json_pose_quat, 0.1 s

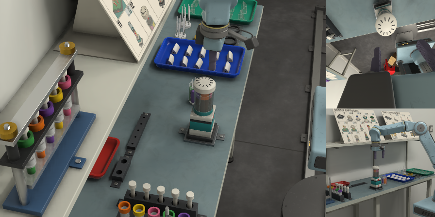R 466 313 253, 0 0 -100, 0 -100 0, 72. Camera 310 1399 1001, 19 -75 -63, -97 -25 0
{"arm": {"position": [0.466, 0.313, 0.253], "rotation": [0.001, 1.000, 0.000, 0.000], "gripper": 0.072}}

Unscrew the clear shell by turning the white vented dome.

{"arm": {"position": [0.464, 0.329, 0.248], "rotation": [-0.001, 1.000, 0.000, 0.000]}}
